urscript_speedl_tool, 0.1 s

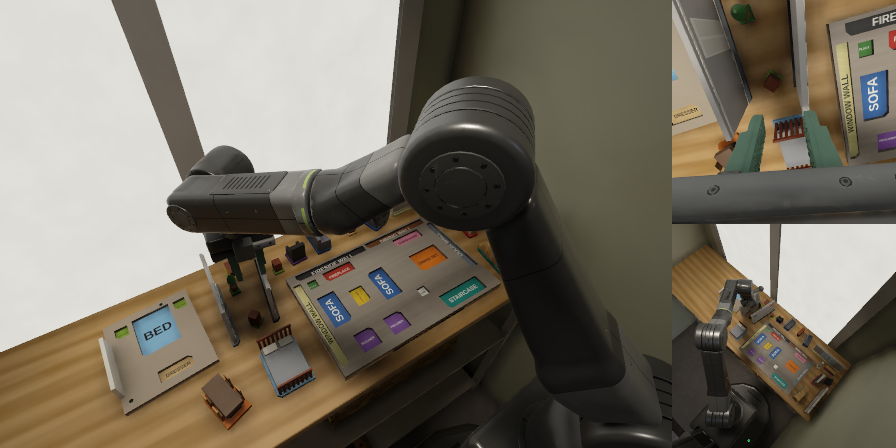R -175 553 439, 0 100 -1, 93 0 36, 34. Base. Camera 731, -1 70 71, 100 2 0

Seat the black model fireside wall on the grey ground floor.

speedl(in_tool([0.001, 0.001, 0.059, 0.00, 0.00, 0.00]), a=5)
rq_move(176)
set_base([0.000, 0.000, 0.00])
